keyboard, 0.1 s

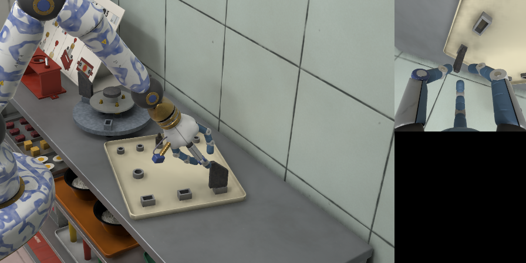R 50 924 1365, 55 82 18, -30 -1 95, 35, tips 0 -26 146, 22 13 146, -22 13 147. Base. Camera 1040, 2 53 85, 100 -4 0

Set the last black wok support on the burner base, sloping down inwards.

> d6 f9 w2 x1
